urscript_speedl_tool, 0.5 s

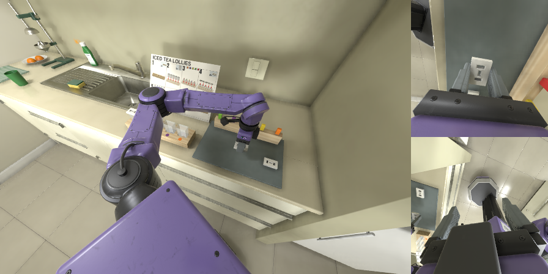R 361 242 -54, 0 100 0, 15 0 -99, 94. L 156 482 356, 1 100 0, 37 0 93, 38. Head 46 50. Camera 562, 0 77 64, 100 0 0

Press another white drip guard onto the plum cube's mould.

speedl(in_tool([0.000, 0.000, 0.000, 0.00, 0.00, 0.00]), a=5) # right
rq_move(0) # right
speedl(in_tool([0.009, 0.000, -0.009, 0.00, 0.00, 0.00]), a=5) # left
rq_move(177) # left
set_head([0.00, 0.00])
